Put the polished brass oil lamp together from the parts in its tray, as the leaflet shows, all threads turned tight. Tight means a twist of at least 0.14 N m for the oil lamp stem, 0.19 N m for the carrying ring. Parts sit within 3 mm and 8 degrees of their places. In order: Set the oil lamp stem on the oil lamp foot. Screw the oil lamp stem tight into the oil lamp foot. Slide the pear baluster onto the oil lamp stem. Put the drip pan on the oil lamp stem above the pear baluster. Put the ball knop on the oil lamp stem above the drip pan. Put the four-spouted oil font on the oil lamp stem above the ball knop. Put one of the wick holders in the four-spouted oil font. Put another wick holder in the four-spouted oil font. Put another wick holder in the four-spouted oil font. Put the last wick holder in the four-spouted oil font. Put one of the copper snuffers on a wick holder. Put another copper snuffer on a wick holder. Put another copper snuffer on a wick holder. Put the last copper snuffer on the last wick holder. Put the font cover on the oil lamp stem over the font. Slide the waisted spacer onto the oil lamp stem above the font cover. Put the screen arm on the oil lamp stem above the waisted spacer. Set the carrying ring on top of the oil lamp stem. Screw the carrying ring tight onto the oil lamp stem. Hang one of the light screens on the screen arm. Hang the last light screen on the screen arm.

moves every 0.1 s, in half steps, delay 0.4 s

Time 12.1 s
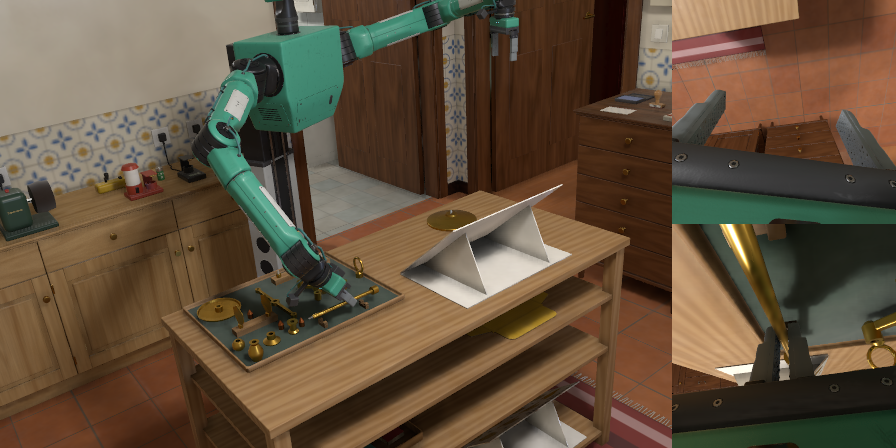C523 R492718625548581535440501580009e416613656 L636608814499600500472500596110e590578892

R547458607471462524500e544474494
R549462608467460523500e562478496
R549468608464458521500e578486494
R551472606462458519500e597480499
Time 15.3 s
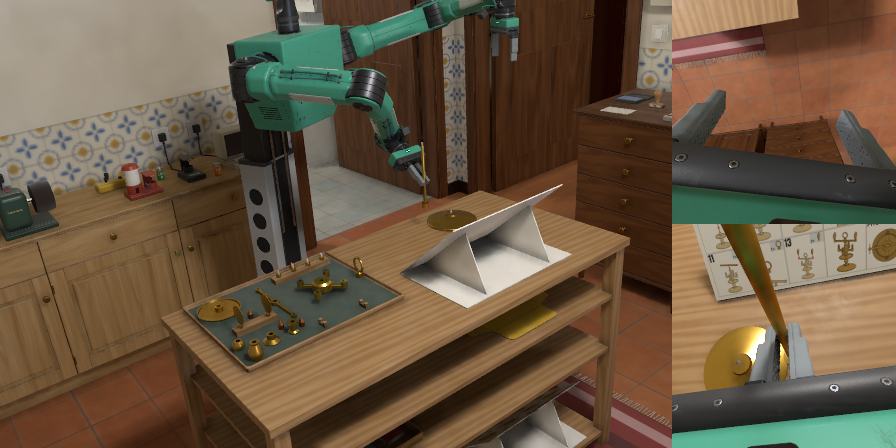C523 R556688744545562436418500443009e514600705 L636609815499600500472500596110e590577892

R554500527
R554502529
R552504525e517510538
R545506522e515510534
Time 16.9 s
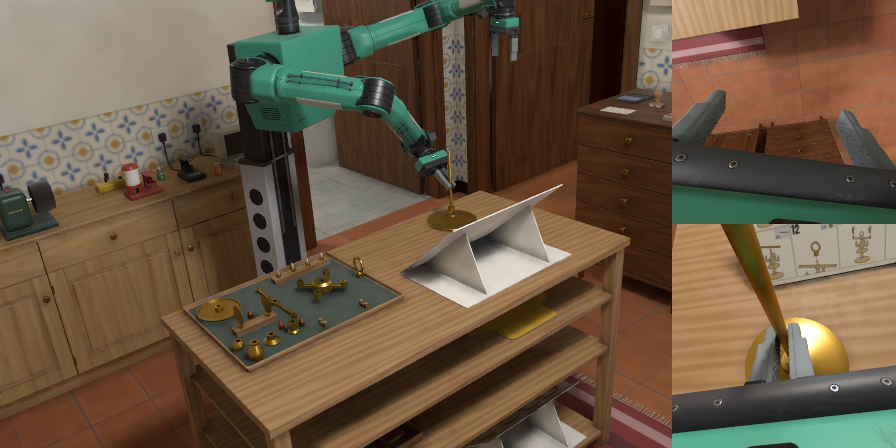C523 R578698754545562435418500443009e520609721 L636609815499600500472500596110e590577892

R496500501500500498519
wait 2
R498498498
R498496498502498502500
R498486500512484511500
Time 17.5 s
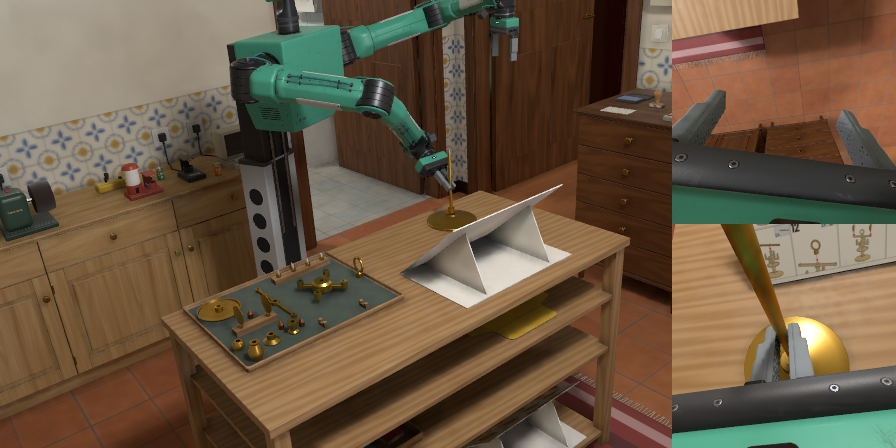C523 R578699754545562435418500443013e520610721 L636609815499600500472500596110e590578892

R498474502523466521500
R498464502528442529500e468426413
R497462504527424533500
R495462505521412536500
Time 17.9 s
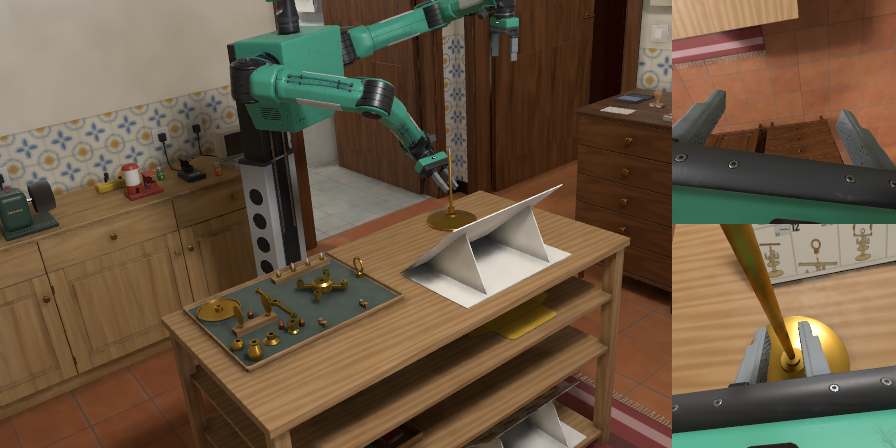C523 R578699754545562436418500443028e520610721 L636609815499600500472500596110e590578892

R495464507515408536500e460426441
R497470506508416531500e476426473
R499472504504424528500e489436495
R498476502499428526500e492460497
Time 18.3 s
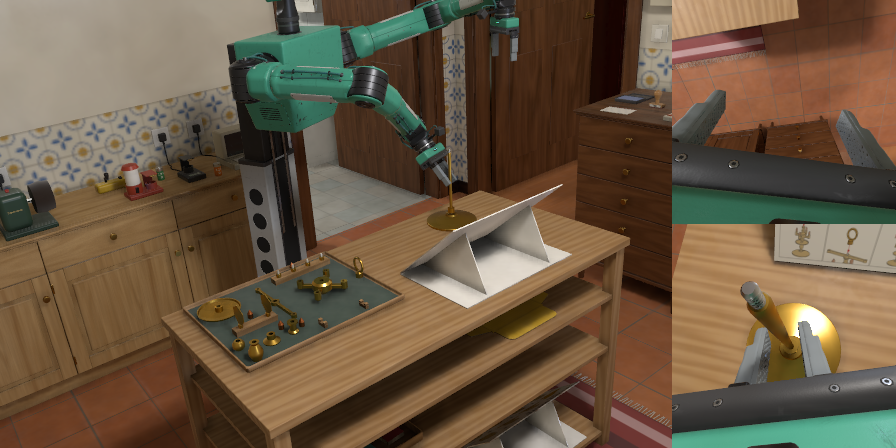C523 R579693754550580467446499416028e514597704 L636609815499600500472500596110e590578892

R496476503497428523500e493486495
R496478501493426521500e494518489
R496478499489420522500e501532494
R494478499485412522500e509532505
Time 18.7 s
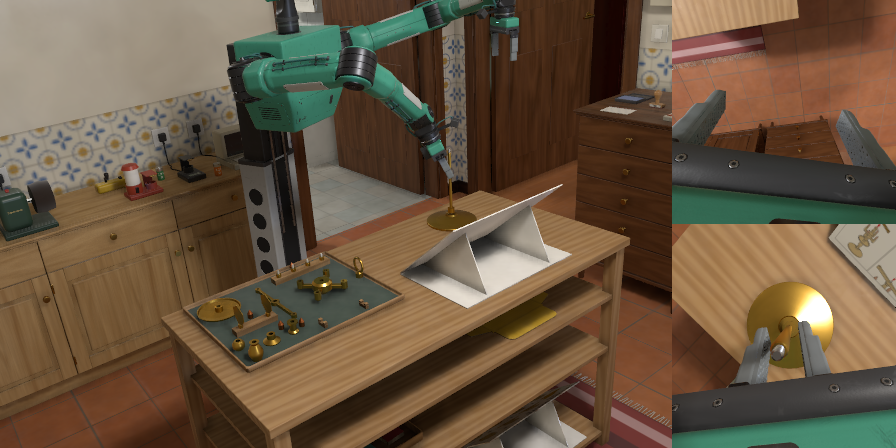C523 R578687755538592500505498400028e508581697 L636608815499600500472500596110e590577892

R494478501484418516500
R494482501483428512500
R494488501487444508500
R496492499491460505500
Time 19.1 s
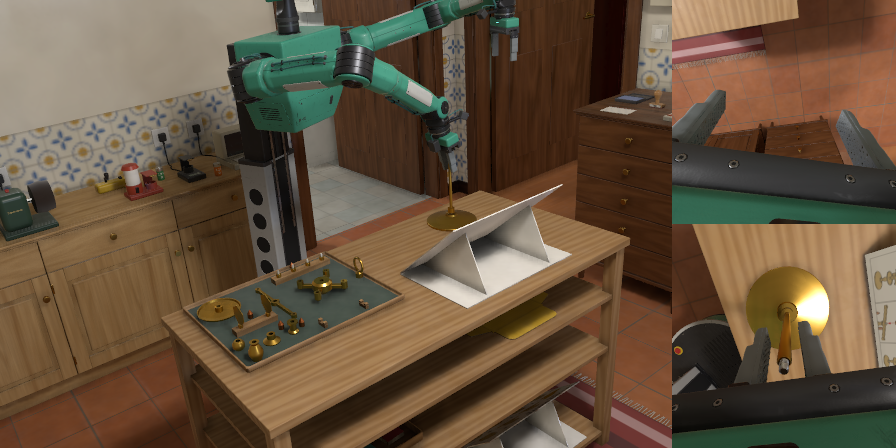C523 R578683755518598511556499417028e507582695 L636609815499600500472500596110e590578892

R498496498492474503500
R498498498494480501500
R496498501496480501500
R496498499494474501500
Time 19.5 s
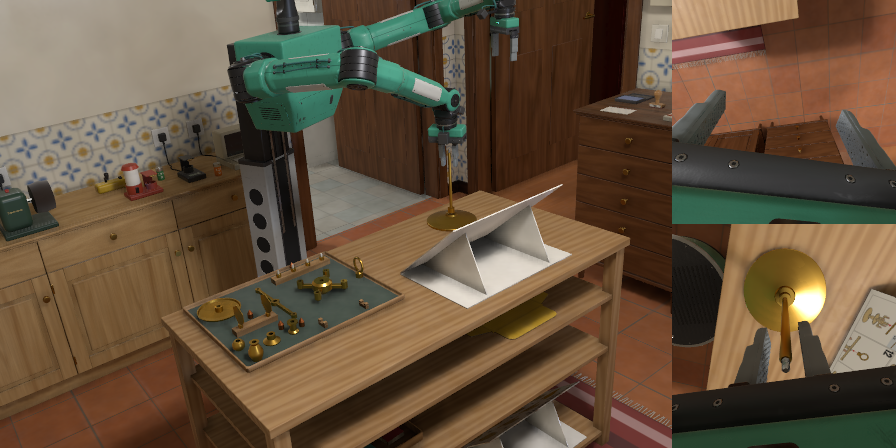C523 R578679756503600506591499457028e510584699 L636609815499600500472500596110e590578892

R496498499494460501500
R498498498496444501500
R498498500498426500500
R498498500500410500500e500512498
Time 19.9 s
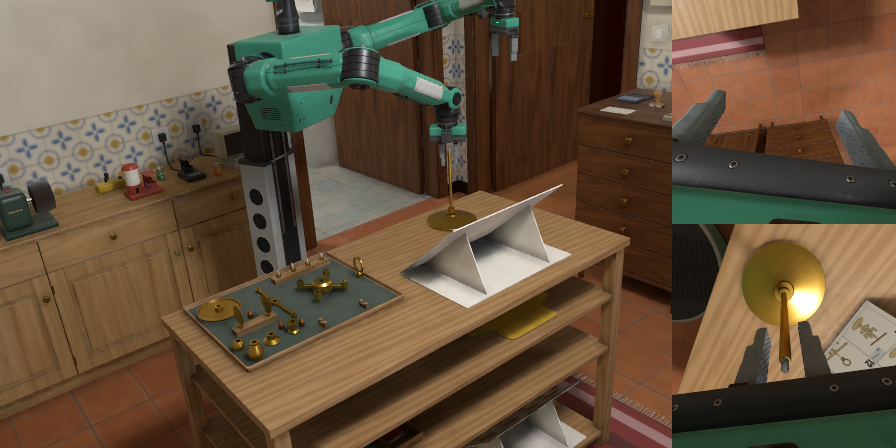C523 R578679755501600502597500474028e511584700 L636609815499600500472500596110e590578892

R496498499500400500500
R496498499500400500500
R496498501498400500500
R498498500498400500500
